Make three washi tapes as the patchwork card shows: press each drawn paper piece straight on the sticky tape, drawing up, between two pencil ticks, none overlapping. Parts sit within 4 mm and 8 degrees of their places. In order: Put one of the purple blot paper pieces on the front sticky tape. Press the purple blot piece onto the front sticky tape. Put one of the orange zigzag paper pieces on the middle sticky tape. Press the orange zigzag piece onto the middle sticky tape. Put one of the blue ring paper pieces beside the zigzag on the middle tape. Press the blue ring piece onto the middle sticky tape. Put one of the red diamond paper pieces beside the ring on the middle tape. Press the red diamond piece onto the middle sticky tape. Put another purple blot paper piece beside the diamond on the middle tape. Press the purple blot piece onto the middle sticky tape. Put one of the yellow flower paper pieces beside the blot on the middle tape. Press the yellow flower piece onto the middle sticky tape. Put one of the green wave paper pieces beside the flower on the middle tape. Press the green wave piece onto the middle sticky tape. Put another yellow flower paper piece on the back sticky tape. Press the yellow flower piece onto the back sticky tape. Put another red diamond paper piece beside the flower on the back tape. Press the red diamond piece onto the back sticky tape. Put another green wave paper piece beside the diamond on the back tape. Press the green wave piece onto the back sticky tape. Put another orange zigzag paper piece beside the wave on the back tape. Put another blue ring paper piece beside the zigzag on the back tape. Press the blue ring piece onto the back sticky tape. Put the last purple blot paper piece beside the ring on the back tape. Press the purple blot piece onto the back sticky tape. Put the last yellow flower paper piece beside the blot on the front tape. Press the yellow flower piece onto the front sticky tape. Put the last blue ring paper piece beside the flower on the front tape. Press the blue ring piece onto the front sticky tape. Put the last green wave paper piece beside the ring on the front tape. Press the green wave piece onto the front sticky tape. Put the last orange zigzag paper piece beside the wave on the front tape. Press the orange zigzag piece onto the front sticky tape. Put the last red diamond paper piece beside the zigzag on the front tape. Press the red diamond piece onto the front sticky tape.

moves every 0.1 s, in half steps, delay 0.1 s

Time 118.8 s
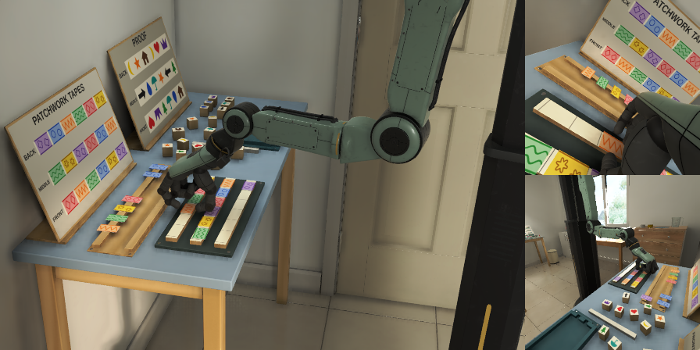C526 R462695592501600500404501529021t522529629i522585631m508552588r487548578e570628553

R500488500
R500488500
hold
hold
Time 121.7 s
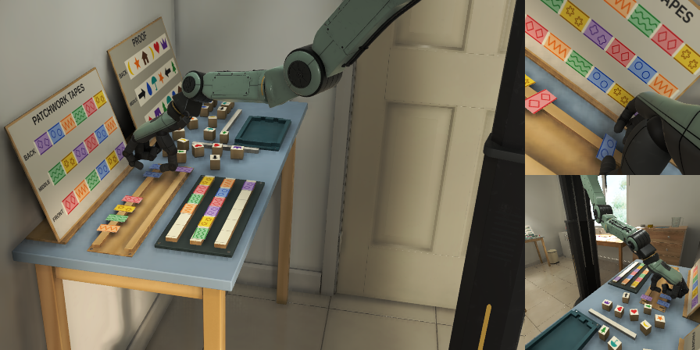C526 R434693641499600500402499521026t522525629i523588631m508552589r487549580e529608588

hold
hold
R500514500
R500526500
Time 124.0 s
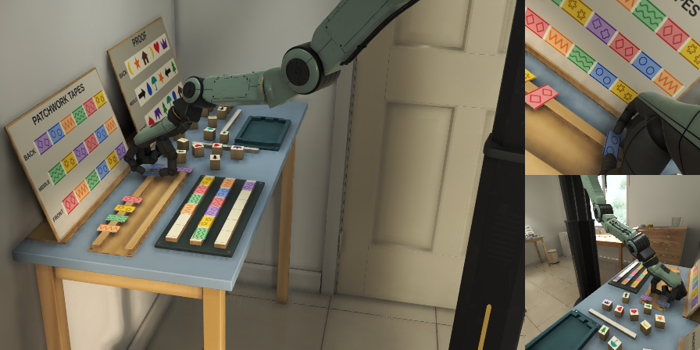C526 R434696641499600500402499522021t522527628i523584630m508552585r487550574e528607589

R517478463498526503500
R522482452497534505500
R524488444497540505500
R524492442497542505500
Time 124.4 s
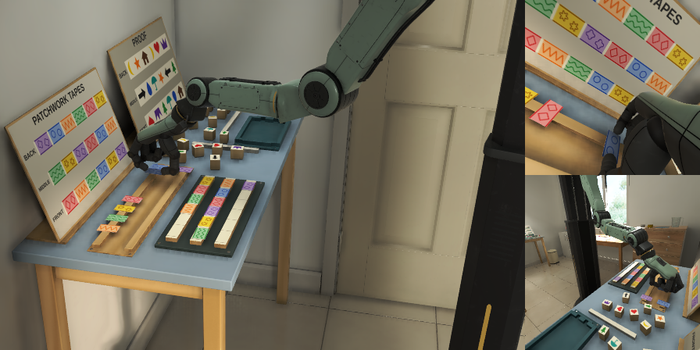C526 R437692634497600499407497537021t522527628i523584630m508552585r487550574e538617577

R524494442497542505500
R526496443495542504500
R526498443495542504500
R523498443497542505500
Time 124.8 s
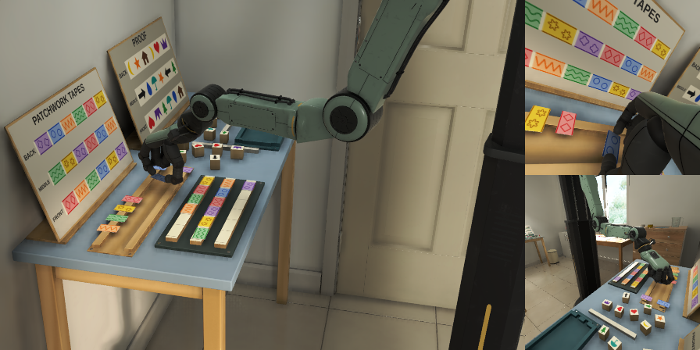C526 R443690620492600498426495567021t522527628i523584630m508552585r487550574e549624564

R523498443497542505500
R525500440495542504500
R527502437495544504500
R526502438497546505500
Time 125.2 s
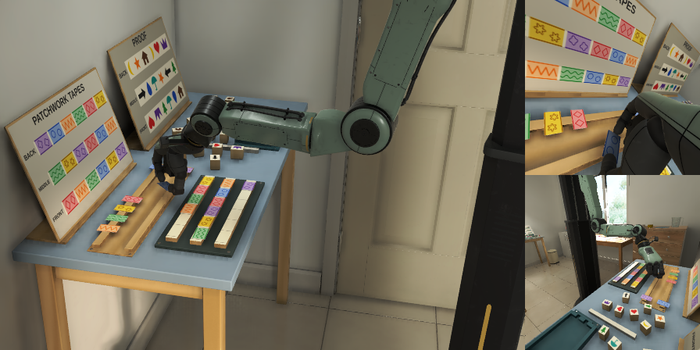C526 R449689607487599499452495587021t522527628i523584630m508552585r487550574e556626556

R526504438497546505500
R528506432494548506500
R530508424494552506500
R532510425494552506500
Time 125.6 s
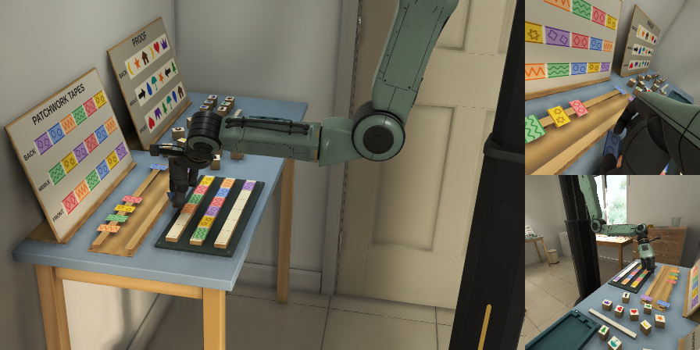C526 R454689595482598502481495598021t522527628i523584630m508552585r487550574e559627552

R526514438493544503500
R518516454494532501500
R508510477496518499500
hold
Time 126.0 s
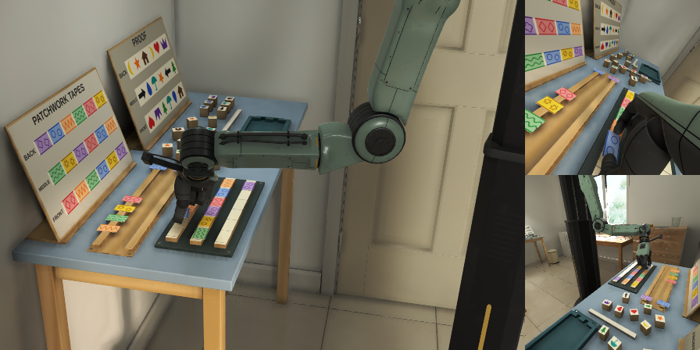C526 R460691581478597505516498599021t522527628i523584630m508552585r487550574e557627549

hold
R500502500498500499500
R497508498499514497500
R497514498499526494500
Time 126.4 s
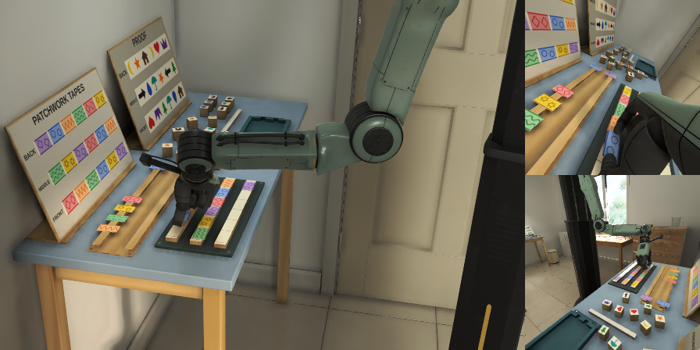C526 R460692580479598505522500598021t522527628i523584630m508552585r487550574e555626549

R496512499499520494500
R497508501
hold
Rt500500501m500500499
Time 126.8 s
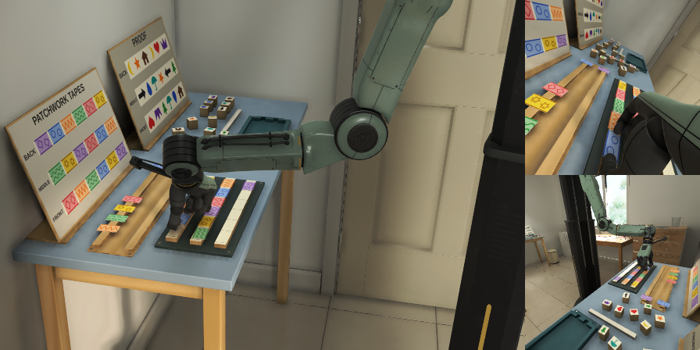C526 R460695579482598507534499594021t522528628i523584630m508552585r487550574e548625548

hold
R500502500
hold
hold
